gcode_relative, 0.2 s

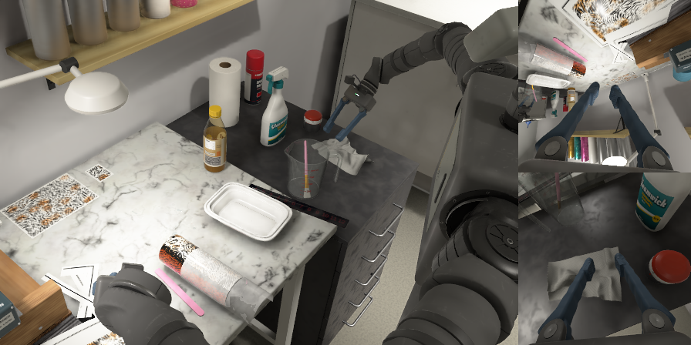R 395 -614 60, 36 62 -70, 85 -53 -3, 42. L 581 319 287, 47 -53 -71, 86 45 24, 22. Camera 201 778 1047, 23 -72 -65, -93 -35 6

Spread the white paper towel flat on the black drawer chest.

T1 G91 G1 X-6.9 Y4.4 Z5.6 A-0.6 B2.0 C-7.2 S73.6
